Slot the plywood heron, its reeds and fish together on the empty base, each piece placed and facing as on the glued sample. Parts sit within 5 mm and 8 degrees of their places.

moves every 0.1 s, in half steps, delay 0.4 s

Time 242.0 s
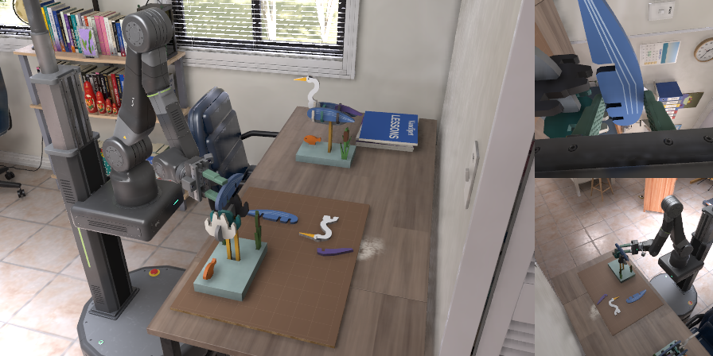C532 R464671512575500434500400499049e414580573

hold
R496502502498502501500
R497506504
R499508503
R499508503499500498500
R498510501
R501510502
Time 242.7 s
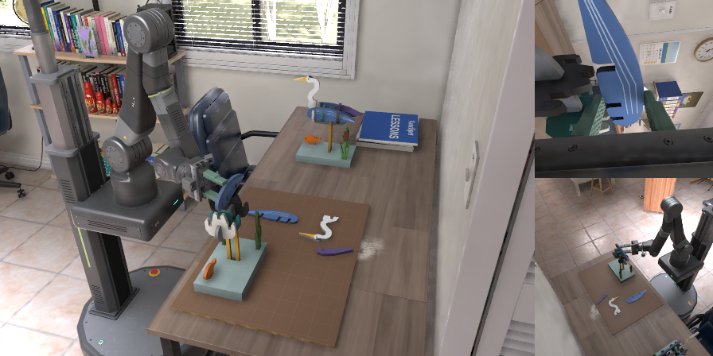C532 R464671512575500434500400500049e415581573

R501508502
R499508503
R498508501
R498504501
R498502501
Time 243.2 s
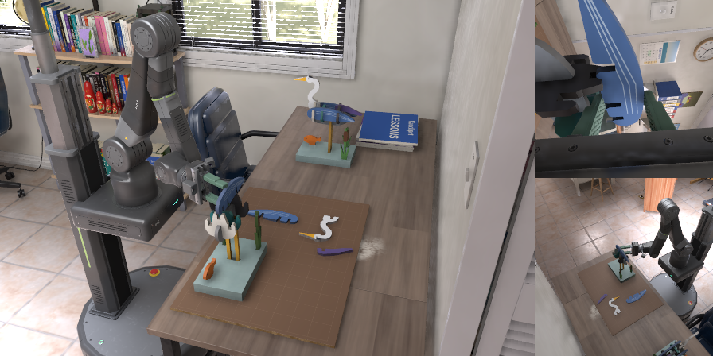C532 R464674512575500433500400500049e419583570

hold
hold
hold
R500498500500500500510
R500498500500500500507
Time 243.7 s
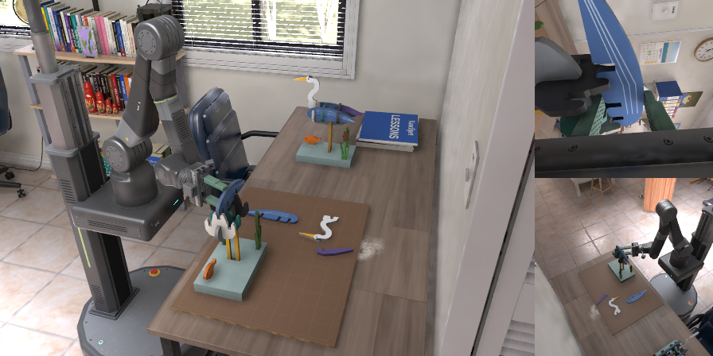C532 R464676512575500433500400500049e422585569

hold
hold
hold
hold
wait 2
R485500515
